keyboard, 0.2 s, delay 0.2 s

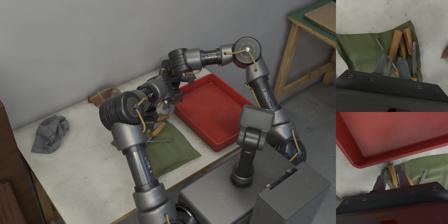R 39 1160 1228, -6 100 -5, 56 0 -83, 30. L -63 1151 1075, -15 99 -3, -22 0 98, 31. Base. Camera 1212, 2 69 72, 100 -3 0

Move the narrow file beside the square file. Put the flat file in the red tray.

-
